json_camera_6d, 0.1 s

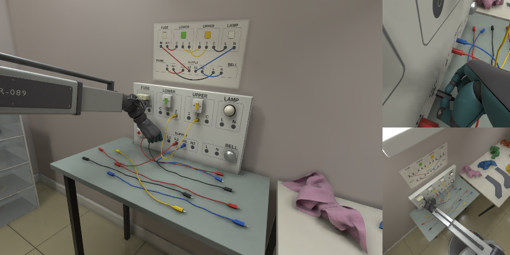R -191 67 911, -9 68 73, 84 44 -31, 0, tips 16 35 106, 19 57 104, 7 33 70, -8 29 64, -17 31 56. Base. Camera 1191, 8 -95 -29
{"arm": {"position": [-0.191, 0.067, 0.911], "rotation": [0.531, -0.587, 0.612, 0.843, 0.441, -0.309], "gripper": 0.000, "thumb": [0.016, 0.035, 0.106], "index": [0.019, 0.057, 0.104], "middle": [0.007, 0.033, 0.070], "ring": [-0.008, 0.029, 0.064], "little": [-0.017, 0.031, 0.056]}, "base": [0.000, 0.000, 0.000]}

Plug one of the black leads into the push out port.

{"arm": {"position": [-0.194, 0.070, 0.908], "rotation": [0.531, -0.585, 0.612, 0.843, 0.441, -0.309], "gripper": 0.001, "thumb": [0.016, 0.034, 0.106], "index": [0.019, 0.058, 0.104], "middle": [0.007, 0.032, 0.070], "ring": [-0.008, 0.029, 0.065], "little": [-0.017, 0.031, 0.057]}, "base": [0.000, 0.000, 0.000]}
